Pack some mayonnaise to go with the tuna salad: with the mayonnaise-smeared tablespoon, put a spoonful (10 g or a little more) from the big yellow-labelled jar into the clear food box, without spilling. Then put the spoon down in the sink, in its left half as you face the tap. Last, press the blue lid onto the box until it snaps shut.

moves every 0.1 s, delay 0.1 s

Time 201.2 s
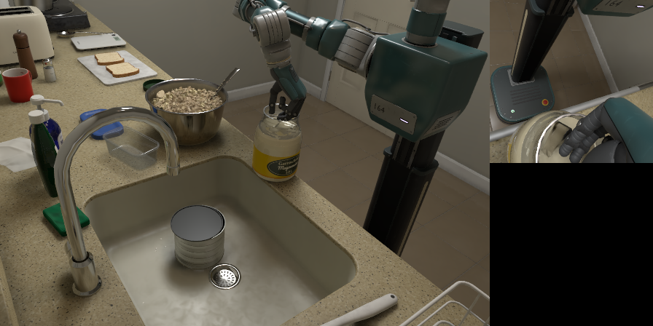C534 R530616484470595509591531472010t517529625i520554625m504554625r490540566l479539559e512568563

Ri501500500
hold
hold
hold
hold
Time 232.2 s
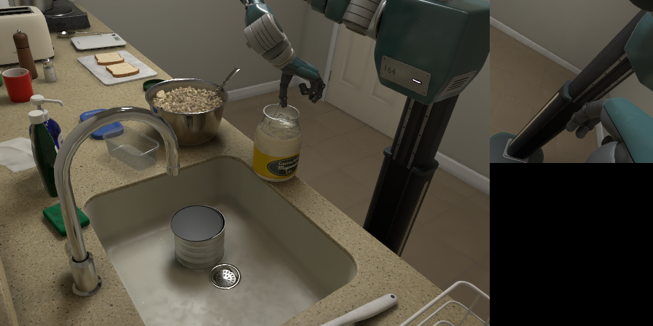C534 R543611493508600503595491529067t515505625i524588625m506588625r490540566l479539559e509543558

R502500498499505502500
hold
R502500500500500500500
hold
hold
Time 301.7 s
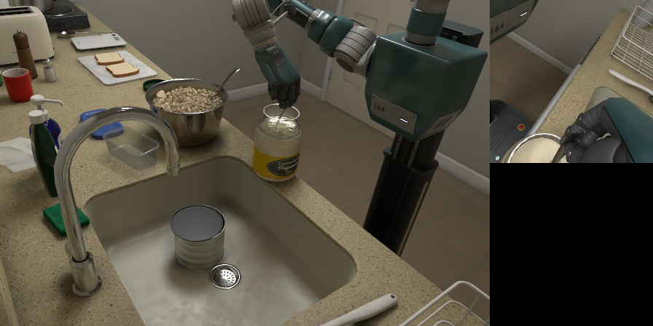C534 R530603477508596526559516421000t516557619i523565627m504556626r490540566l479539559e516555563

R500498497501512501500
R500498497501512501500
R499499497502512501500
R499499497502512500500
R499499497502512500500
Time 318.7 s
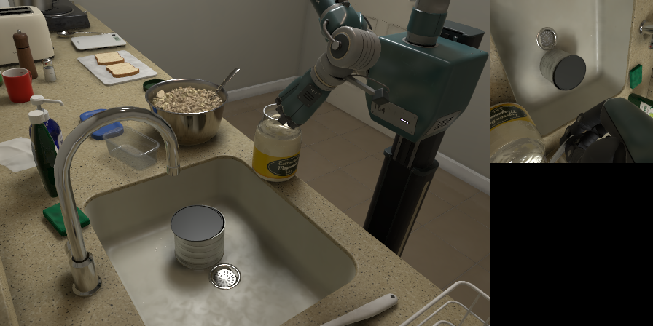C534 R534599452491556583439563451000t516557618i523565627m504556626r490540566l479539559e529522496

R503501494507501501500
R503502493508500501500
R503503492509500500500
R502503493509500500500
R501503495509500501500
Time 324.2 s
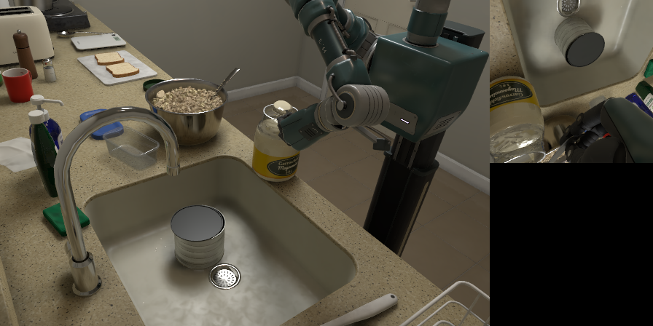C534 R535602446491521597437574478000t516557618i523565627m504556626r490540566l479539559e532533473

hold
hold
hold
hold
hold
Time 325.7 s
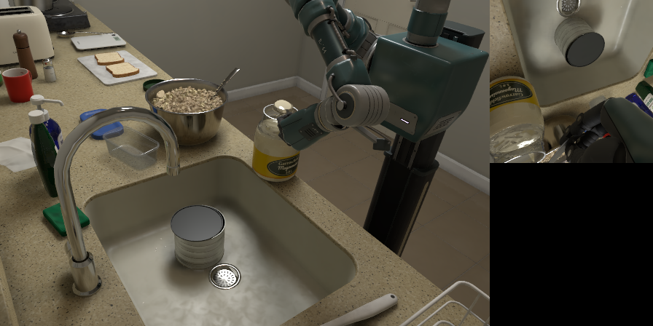C534 R535602446491521597437574478000t516557618i523565627m504556626r490540566l479539559e532533473

hold
hold
hold
hold
hold
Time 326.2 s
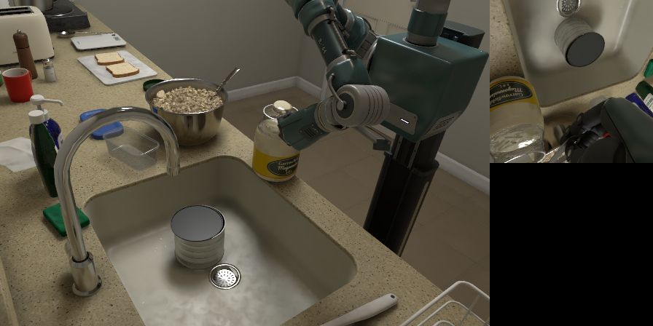C534 R535602446491521597437574478000t516557618i523565627m504556626r490540566l479539559e532533473

hold
hold
hold
hold
hold
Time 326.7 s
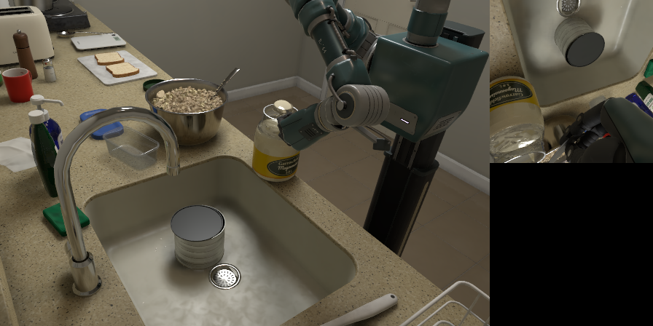C534 R535602446491521597437574478000t516557618i523565627m504556626r490540566l479539559e532533473

hold
hold
hold
hold
R499499501e495504501
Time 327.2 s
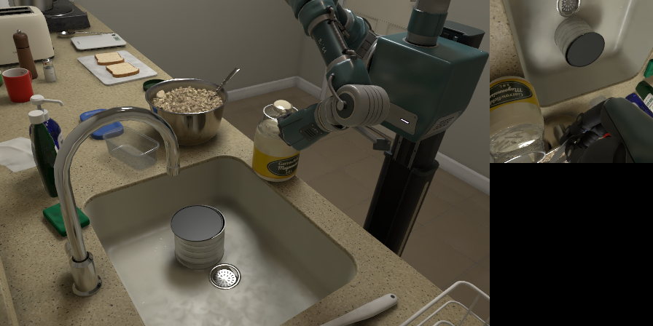C534 R535602446491521597437574478000t516557618i523565627m504556626r490540566l479539559e532533473

R496500501501499500500e491507503
R491500502501498500500
R486500503500497500500
R482499505500496500500
R479499506501495500500
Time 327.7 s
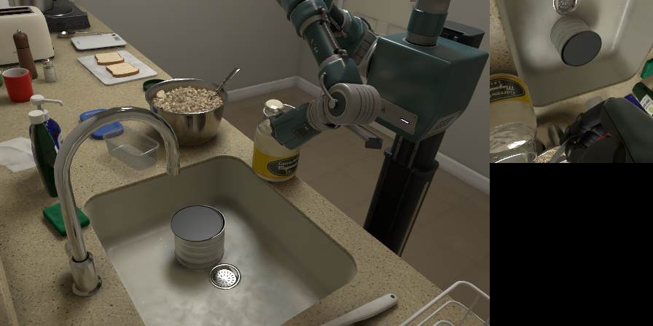C534 R529602447488521597438575476000t516557618i523565627m504556626r490540566l479539559e528534476

R476500506501495500500
R475500506500495500500
R475500506500494501500
R475499506501494501500
R475499506501495500500
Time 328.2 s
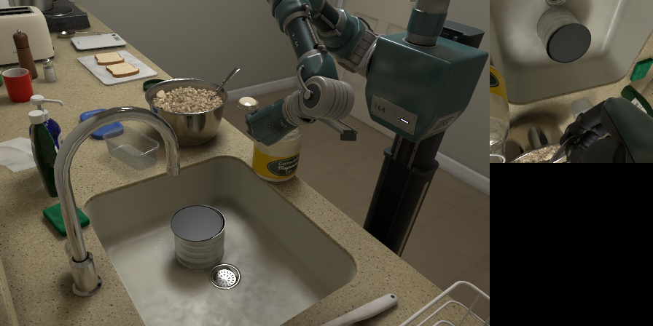C534 R514602450478520595440575470000t516557618i523565627m504556626r490540566l479539559e523535482

R475500506500495500500e494500511
R475500506500494500500
R475499505501494501500e491505512
R475500505501495501500
R475503506500495500500
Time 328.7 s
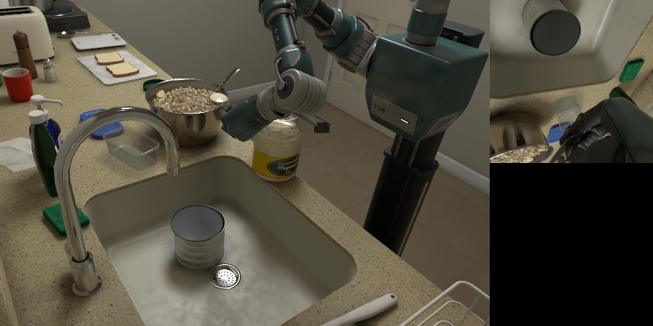C534 R499602453469520593443575466000t516557618i523565627m504556626r490540566l479539559e519536489

R476504506500495500500
R476506506500494500500
R476509506500494501500
R476511507500495501500
R477513506501495500500
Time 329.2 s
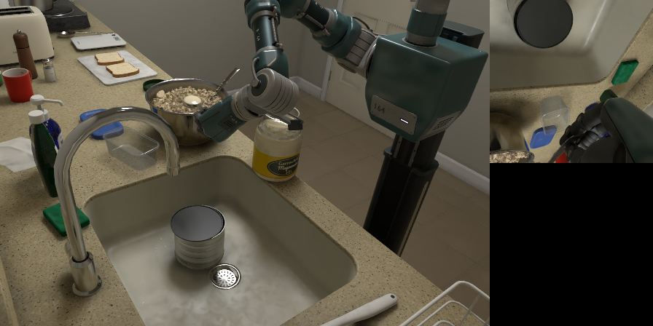C534 R485606456461520590447575460000t516557618i523565627m504556626r490540566l479539559e514539495

R477513506500495500500
R476512506500495500500
R476512507500495500500
R476512506500495501500e489515511
R477513506500495501500e488518513
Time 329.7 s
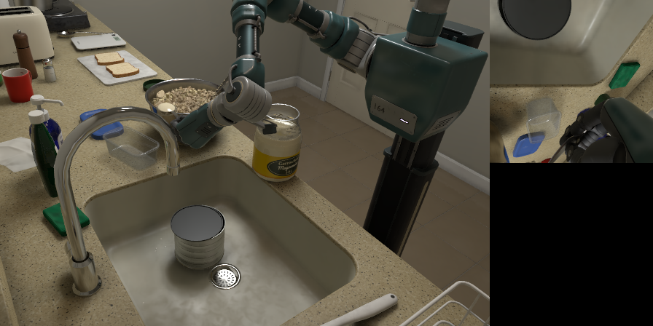C534 R471613459453520586451575456000t516557618i523565627m504556626r490540566l479539559e510545499

R477513506500495500500e486523516
R476512506500495500500e488522515
R477512507500495501500e490520514
R479511506501495501500e491520512
R482509505501495500500e493516510
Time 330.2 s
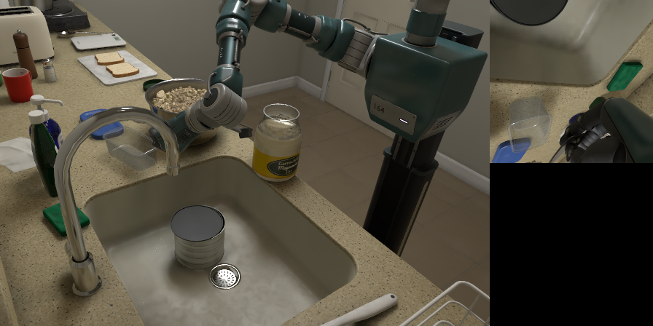C534 R458620462446519582454575452000t516557618i523565627m504556626r490540566l479539559e504556507

R485507504500496500500e494515509
R491505502e496512507
R495503501e497510504
R498501500500499501500e498506502
hold
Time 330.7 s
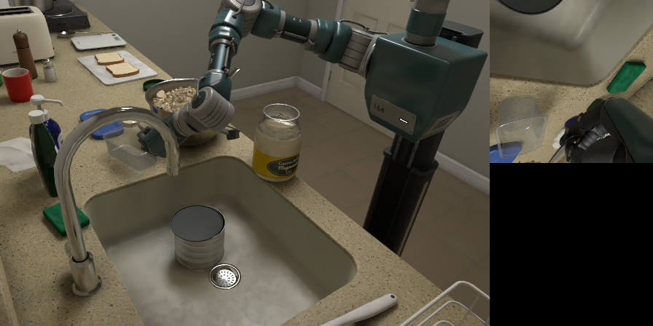C534 R452623463443520579456575450000t516557618i523565627m504556626r490540566l479539559e502561510

hold
hold
hold
hold
hold
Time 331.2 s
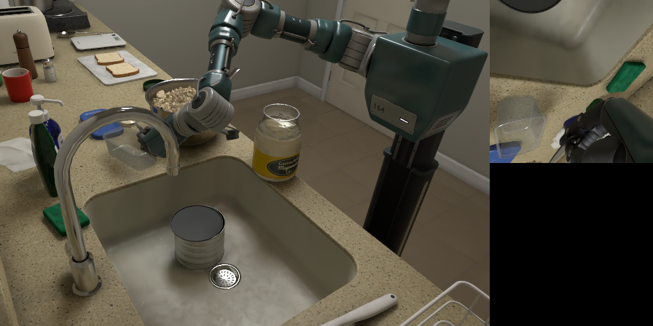C534 R452623463442520579456575450000t516557618i523565627m504556626r490540566l479539559e502561510

hold
hold
hold
hold
hold
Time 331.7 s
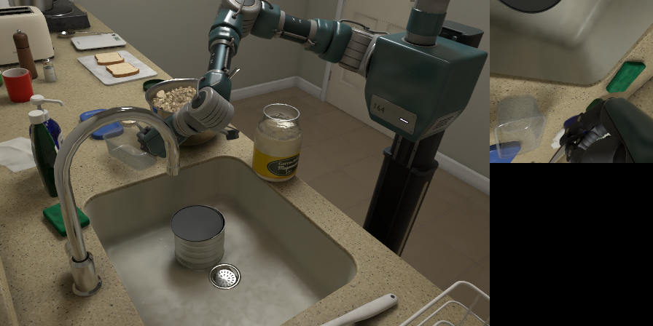C534 R452623463442520579456575450000t516557618i523565627m504556626r490540566l479539559e502561510

hold
hold
hold
hold
hold
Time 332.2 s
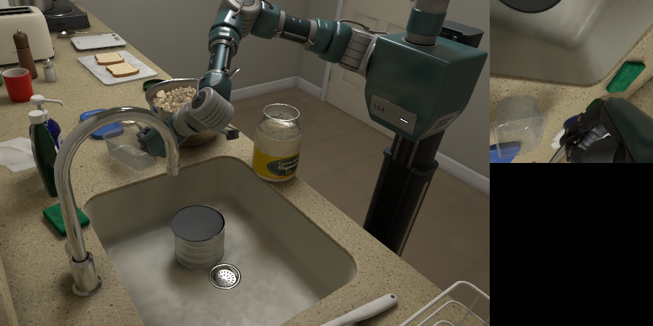C534 R452623463442520579456575450000t516557618i523565627m504556626r490540566l479539559e502561510

hold
hold
hold
hold
hold
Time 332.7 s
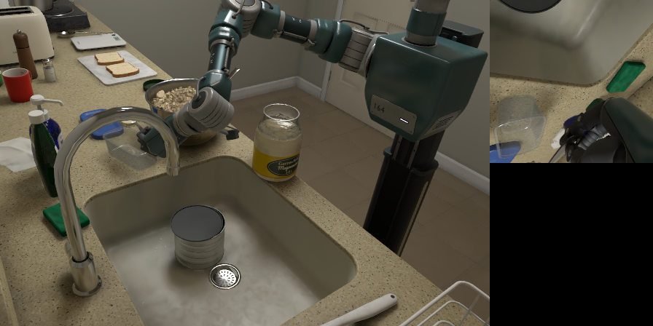C534 R452623463442520579456575450000t516557618i523565627m504556626r490540566l479539559e502561510

hold
hold
hold
hold
hold
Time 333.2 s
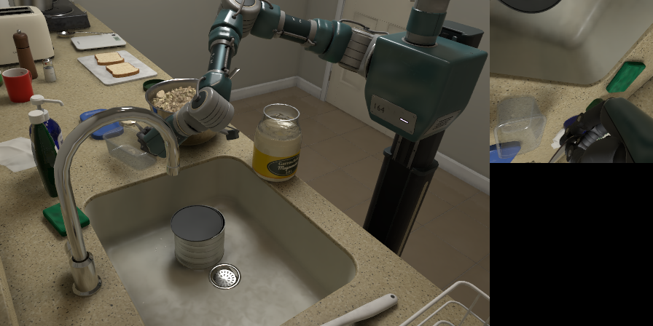C534 R452623463442520579456575450000t516557618i523565627m504556626r490540566l479539559e502561510

hold
hold
hold
hold
hold
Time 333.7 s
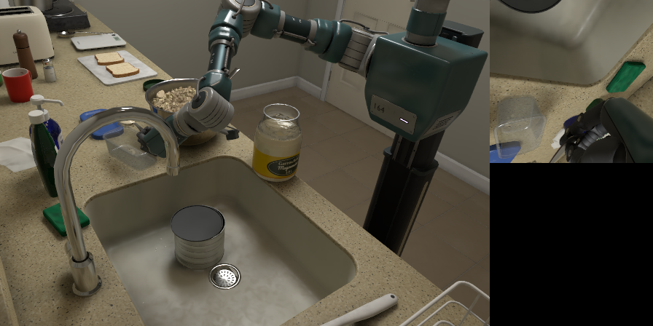C534 R452623463442520579456575450000t516557618i523565627m504556626r490540566l479539559e502561510

hold
hold
hold
R501497500498501499500
R499495501496502498500
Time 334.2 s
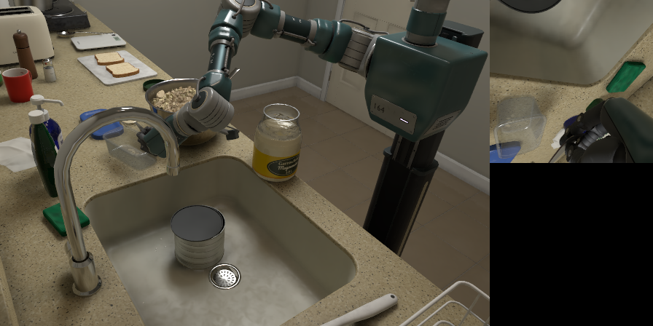C534 R452623463443521579457574449000t516557618i523565627m504556626r490540566l479539559e502561510

R497492502493502496500
R496490503490503494500
R495488504488504494500
R494487503487504493500
R493487503486504493500
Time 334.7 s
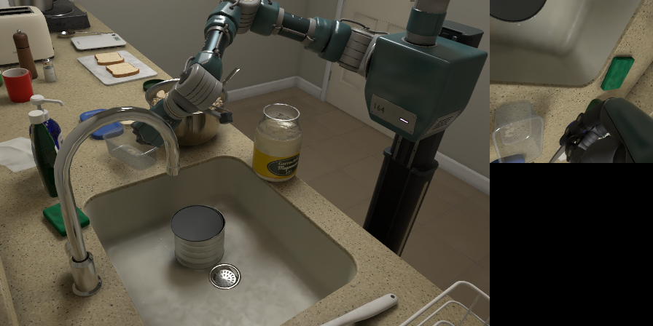C534 R449618465451541577461569438000t516557618i523565627m504556626r490540566l479539559e501560518

R493487504486504493500
R493487504487504493500
R494487504487504493500
R494488505487504494500
R494489507486504494500
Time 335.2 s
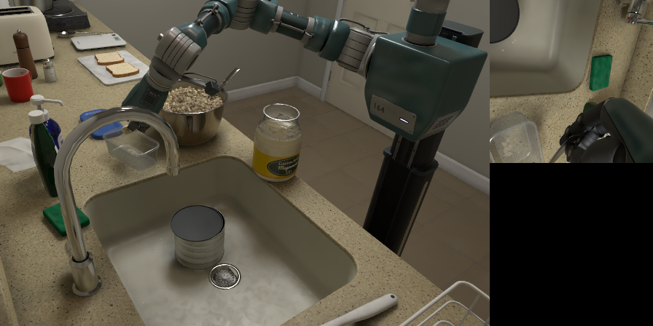C534 R445613466463565567465556425000t516557618i523565627m504556626r490540566l479539559e502561528

R493490510486504494500e502502517
R493490513486505495500
R493491514486505495500
R493492514486504495500
R493492514486504495500
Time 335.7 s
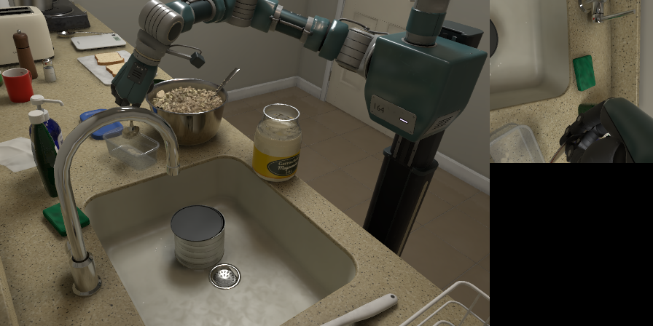C534 R441609472476584549464539416000t516557618i523565627m504556626r490540566l479539559e503563538

R493492514486504495500
R493492514486504495500
R494492515485504495500
R494493515485504496500
R494494516486504496500
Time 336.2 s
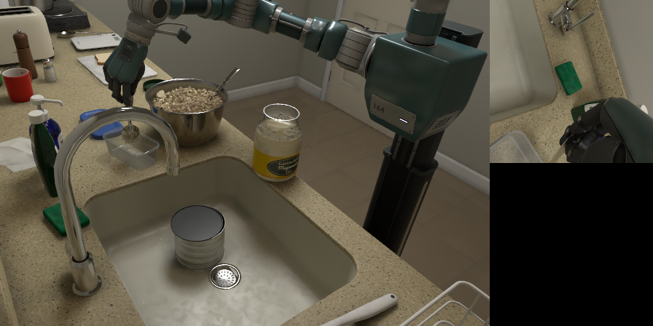C534 R436606479488596526460520410000t516557618i523565627m504556626r490540566l479539559e505567548

R495496517486504496500
R497499517485504497500
R498501518485505497500
R498501519485504497500
R498501519485504497500e510509519
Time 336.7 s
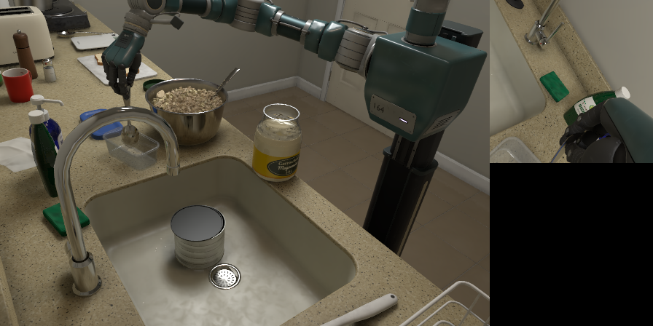C534 R434606488496600500454498411000t516557618i523565627m504556626r490540566l479539559e509573559

R498501519485504497500
R499501518486504498500
R499502516487504498500
R500501512490503498500
R500500508493502499500
